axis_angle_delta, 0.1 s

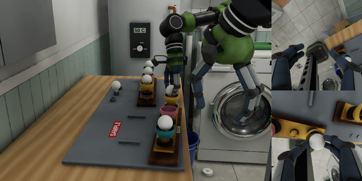R 364 -28 131, 5 -21 -98, 28 -93 21, 34, tips 0 -27 145, 12 25 146, -12 24 146. L 277 486 271, 0 0 -100, 81 -59 0, 67, tips 0 43 145, 12 -42 147, -12 -41 147. Base. Camera 373 971 470, 12 -94 -33, -99 -13 -1

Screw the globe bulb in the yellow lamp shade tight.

right position: 0.1 -0.1 0.0; rotation: 0.00 -0.02 -1.00 31.0; gripper: 1.9; thumb: 0.0 0.9 -0.2; index: 0.0 -0.5 -0.1; middle: 0.0 -0.5 -0.1
left position: 0.0 0.0 0.0; gripper: 6.8; thumb: 0.0 0.0 0.0; index: 0.0 0.0 0.0; middle: 0.0 0.0 0.0
base: 0.0 0.0 0.0
